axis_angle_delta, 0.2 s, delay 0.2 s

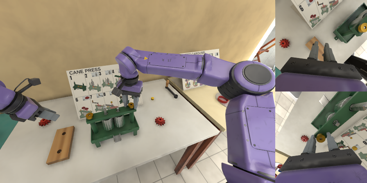R 483 -116 191, 0 0 -100, 57 82 0, 38. L 534 214 182, 27 -37 -89, -80 -60 1, 22. Base. Camera 132 -28 539, 75 -26 -60, -33 -95 0

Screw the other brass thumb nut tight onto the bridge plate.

right position: 0.0 0.0 0.1; rotation: 0.00 0.00 1.00 38.2
base: 0.0 0.0 0.0
